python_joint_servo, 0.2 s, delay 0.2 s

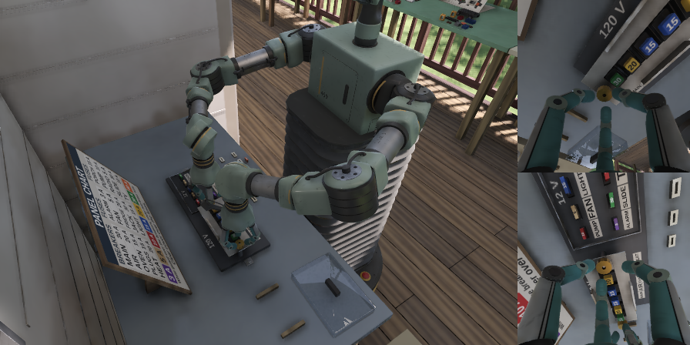R joints 81 13 -90 83 -132 104 78, 526 -20 91, 0 0 -100, -75 66 0, 38, tips 0 -24 147, 25 26 148, -20 7 145. L joints 95 32 -113 97 -112 82 -67, 512 168 91, 0 0 -100, -29 -96 0, 28, tips 0 23 146, 16 -14 146, -21 -8 146. Torso joints 388. Base. Camera 726 704 901, -33 -64 -69, -89 46 -1
right.servo_j([1.405, 0.230, -1.576, 1.446, -2.300, 1.824, 1.369])
right.gripper.move(0.038)
right.move_thumb(0.000, -0.024, 0.147)
right.move_index(0.025, 0.026, 0.148)
right.move_middle(-0.020, 0.007, 0.145)
left.servo_j([1.653, 0.562, -1.967, 1.694, -1.960, 1.434, -1.164])
left.gripper.move(0.028)
left.move_thumb(0.000, 0.023, 0.146)
left.move_index(0.016, -0.014, 0.146)
left.move_middle(-0.021, -0.008, 0.146)
torso.move(0.388)
base.move(0.000, 0.000, 0.000)

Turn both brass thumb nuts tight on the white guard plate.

right.servo_j([1.347, 0.228, -1.516, 1.436, -2.383, 1.873, 1.789])
right.gripper.move(0.031)
right.move_index(0.021, 0.013, 0.146)
right.move_middle(-0.021, 0.011, 0.147)
left.servo_j([1.655, 0.551, -2.006, 1.686, -1.939, 1.385, -1.504])
left.gripper.move(0.031)
left.move_thumb(0.000, 0.024, 0.146)
left.move_index(0.020, -0.011, 0.147)
left.move_middle(-0.021, -0.012, 0.147)
